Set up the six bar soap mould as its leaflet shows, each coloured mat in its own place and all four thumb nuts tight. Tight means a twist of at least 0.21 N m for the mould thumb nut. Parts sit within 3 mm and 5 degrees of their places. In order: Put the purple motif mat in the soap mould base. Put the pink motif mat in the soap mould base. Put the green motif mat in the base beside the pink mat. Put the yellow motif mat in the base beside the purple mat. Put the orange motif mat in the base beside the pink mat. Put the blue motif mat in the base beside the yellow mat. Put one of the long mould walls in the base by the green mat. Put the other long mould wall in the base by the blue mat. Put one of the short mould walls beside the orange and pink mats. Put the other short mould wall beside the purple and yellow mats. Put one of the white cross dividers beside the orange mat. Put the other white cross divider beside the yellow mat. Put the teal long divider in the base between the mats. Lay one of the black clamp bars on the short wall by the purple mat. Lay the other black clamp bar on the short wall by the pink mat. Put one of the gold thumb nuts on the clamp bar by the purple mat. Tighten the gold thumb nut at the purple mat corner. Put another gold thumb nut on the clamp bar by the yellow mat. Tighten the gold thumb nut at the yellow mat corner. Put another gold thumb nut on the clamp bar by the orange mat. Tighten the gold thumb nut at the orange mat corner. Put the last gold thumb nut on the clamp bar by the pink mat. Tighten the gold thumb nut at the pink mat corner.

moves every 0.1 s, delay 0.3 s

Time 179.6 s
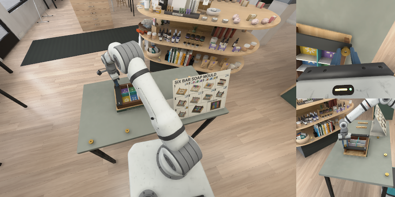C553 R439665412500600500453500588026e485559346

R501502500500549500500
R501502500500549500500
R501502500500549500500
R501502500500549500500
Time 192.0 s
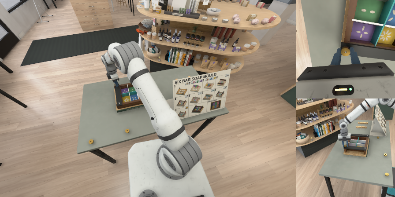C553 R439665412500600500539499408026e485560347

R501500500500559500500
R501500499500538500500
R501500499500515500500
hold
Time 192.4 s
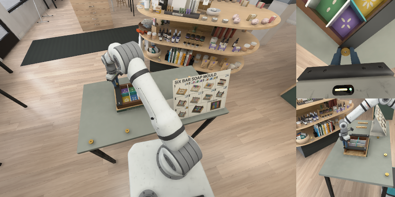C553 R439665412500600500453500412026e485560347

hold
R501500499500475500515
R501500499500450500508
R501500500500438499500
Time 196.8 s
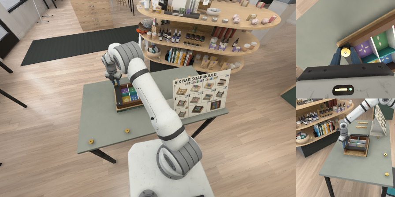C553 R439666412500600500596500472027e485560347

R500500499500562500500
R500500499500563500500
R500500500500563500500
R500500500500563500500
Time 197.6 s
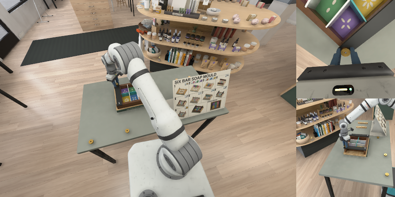C553 R439666412501600499452500412027e485560347

hold
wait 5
R500500500500477500515
R500500500500454500507
R500500500500442500500
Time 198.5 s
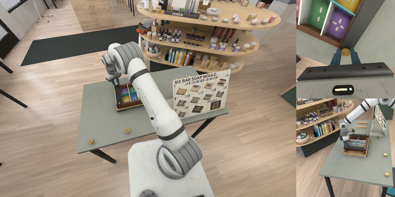C553 R439666412501600499434500425027e485560347

R500500500500442500500
R500500500500442500500
R500500500500442500500
R501500499500441500500
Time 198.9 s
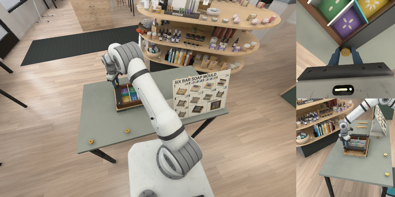C553 R439666412501600500479500402034e485560347

R501499499500441500500
R500499500500442500500
R500500500500442500500
R500500500499441500500
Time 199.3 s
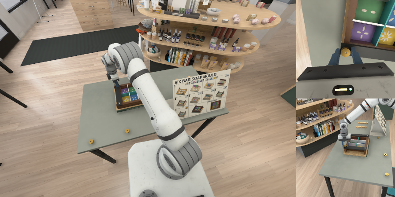C553 R439666412501600500558500419034e485560347

R500500500500441499500
R500500500500442500500
R500500499500442500500
R500499500500442500500
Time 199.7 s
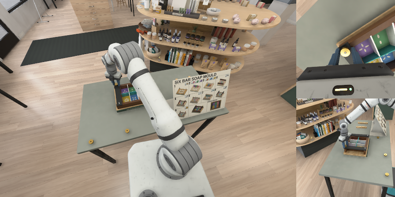C553 R439666412500600500599500489034e485560347

R500499500500441500500
R500500500500441499500
R500500500500442499500
R500500500500442500500
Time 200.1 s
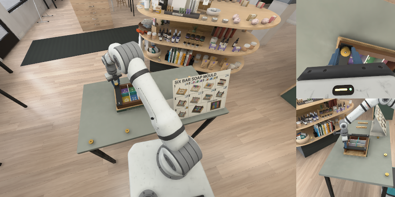C553 R439666412500600500575500566034e485560347

R500500500500442500500
R501500500500441500500
R500499499500441500500
R500499499500442500500
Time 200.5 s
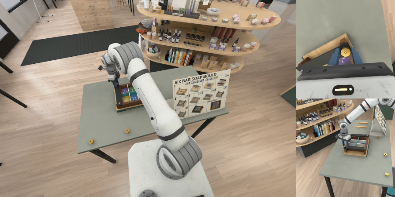C553 R439666412501600500502500600034e485560347

R500499500500442500500
R500500500500442500500
R500500500500441500500
R500500500500441500500
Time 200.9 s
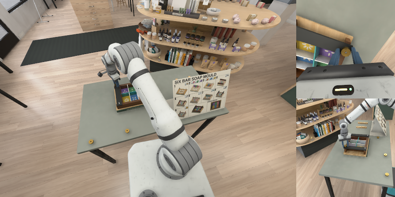C553 R439666412501600500427501568034e485560347

R500500500500449500482
R500500500500489500500
R500500500500533500500
R501500500500557500500
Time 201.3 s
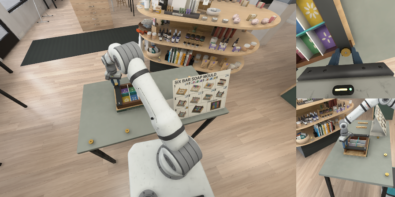C553 R439666412501600500400501492034e485560347

R501500500500562500500
R501500500500562500500
R501500500500561500500
R501500500500561500500
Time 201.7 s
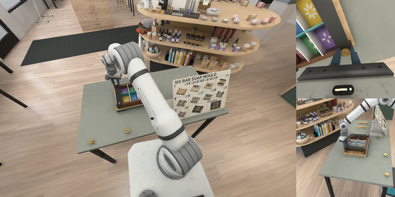C553 R439666412501600499400501504027e485560347

R501500500500562500500
R501500500500562500500
R501500500500561500500
R501500500500561500500
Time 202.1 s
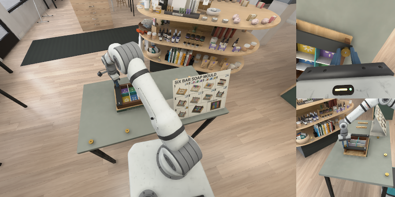C553 R439666412501600499448501585027e485560347

R501500500500562500500
R501500500500562500500
R501500500500561500500
R501500500500561500500
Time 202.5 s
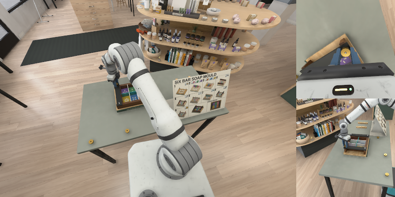C553 R439666412500600499532501595027e485560347

R501500499500562500500
R501500499500562500500
R501500499500557500500
R501500499500537500500
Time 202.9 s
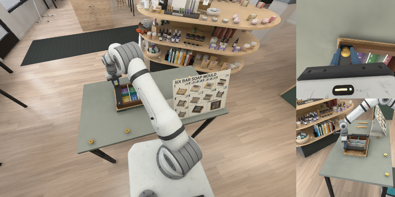C553 R439666412500600499593500536027e485560347

R501500499500515500500
hold
hold
R501500499500508500500
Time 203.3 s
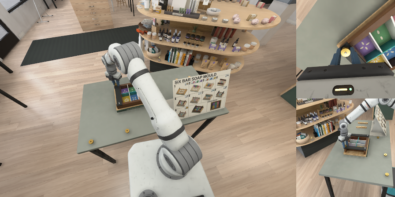C553 R439666412500600500593500463027e485560347

R501500499500517500500
R501500499500522500500
R501500499500522500500
R501500499500522500500
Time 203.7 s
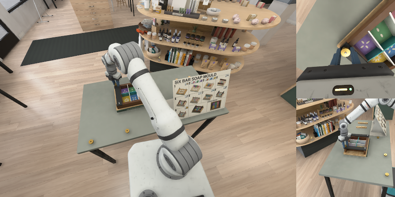C553 R439666412500600500590500457027e485560347

R500500499500522500500
R500500499500523500500
R500500500500523500500
R500500500500522500500
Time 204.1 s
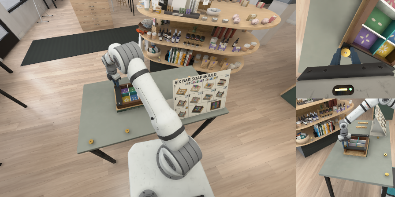C553 R439666412500600500572500431027e485560347

R500500500500522500500
R500500500500523500500
R500500500500522500500
R500500500500517500500
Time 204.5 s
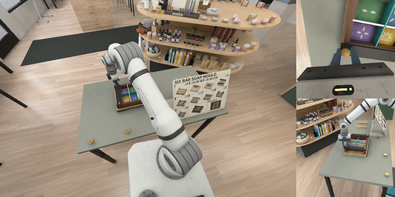C553 R439666412500600500547500412027e485560347

R500500500500511500500
R500500500500508500500
R500500500500508500500
R500500500500508500500
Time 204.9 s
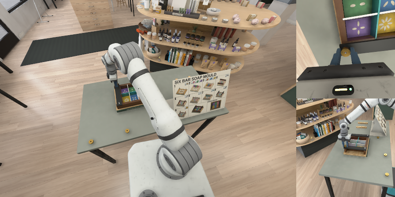C553 R439666412501600500522499402027e485560347

R500500500500509500500
R500500500500513500500
R500499500500519500500
R500499500500522500500
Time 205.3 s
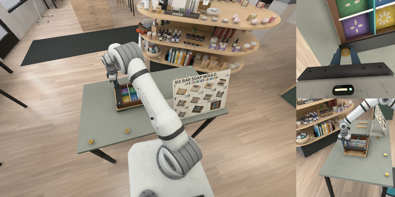C553 R439666412501600499509499400027e485561347

R500499500500522500500
R500500500501522500500
R500500500501522500500
R500500500500500500500
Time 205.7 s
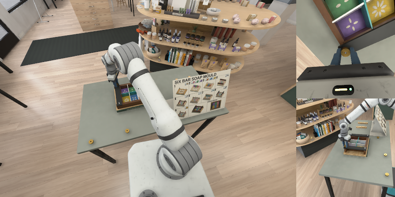C553 R439666412501600499484499401026e485561347

hold
hold
hold
hold
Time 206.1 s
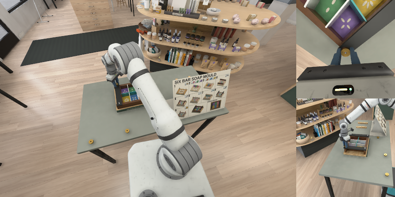C553 R439666412501600500465500406026e485560347

R500500500500500500500
R500500500500507500500
R500500500500513500500
R500500500500512500500
hold
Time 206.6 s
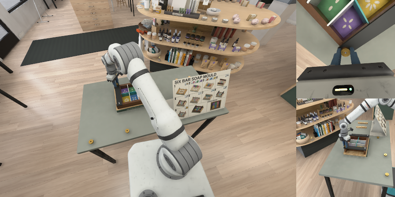C553 R439666412501600499469500405025e485561347

hold
R500500500500502500515
R500500500500502500509
hold
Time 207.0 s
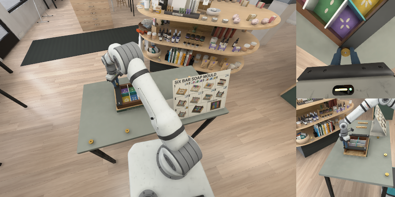C553 R439666412501600499458500409025e485561347

hold
R500499499500500500500
hold
hold
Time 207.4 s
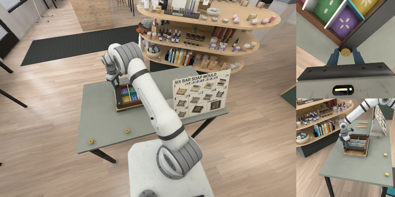C553 R439667412501600499457500410040e485561347

hold
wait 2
R501493500
R500486499500499500510
R499480494500496500500
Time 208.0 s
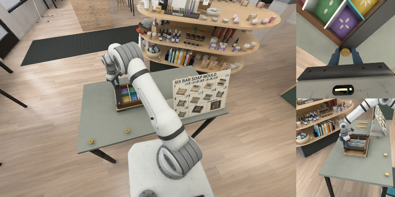C553 R438666412501600499457500410034e485561347

R497479486500491500500
R493486472500482500500
R490494459500473500500
R487499448500465500500
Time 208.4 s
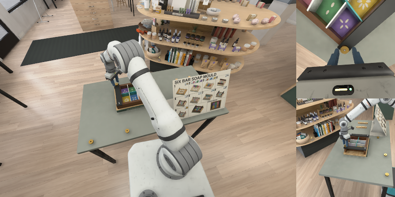C553 R438661410501600499460500408043e485558345

R486499442500461500500
R486500439500460500500
R486500439500460500500
R485500439499459500500
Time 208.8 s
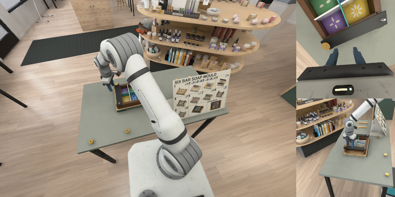C553 R434658393501600500500500400044e485549336

R485499439499459499500
R485500439499459499500
R485500439500460500500
R486500439499460500500
